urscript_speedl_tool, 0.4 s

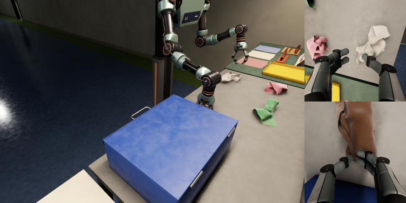R 287 604 825, -1 99 15, 89 7 -45, 7, tips 0 -13 146, 12 12 146, -12 12 147. L 675 476 1321, 10 96 -27, -74 26 62, 30, tips 0 24 145, 12 -23 146, -12 -23 146. Base. Camera 1458, 0 54 84, 100 0 0

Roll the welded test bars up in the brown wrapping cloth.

speedl(in_tool([0.000, 0.000, 0.000, 0.00, 0.00, 0.00]), a=5) # right
rq_move(255) # right
set_thumb([0.000, 0.015, -0.001]) # right
set_index([0.000, -0.011, 0.002]) # right
set_middle([0.000, -0.014, 0.000]) # right
speedl(in_tool([0.000, 0.000, 0.000, 0.00, 0.00, 0.00]), a=5) # left
rq_move(194) # left
set_thumb([0.000, 0.000, 0.000]) # left
set_index([0.000, 0.000, 0.000]) # left
set_middle([0.000, 0.000, 0.000]) # left
set_base([0.000, 0.000, 0.000])
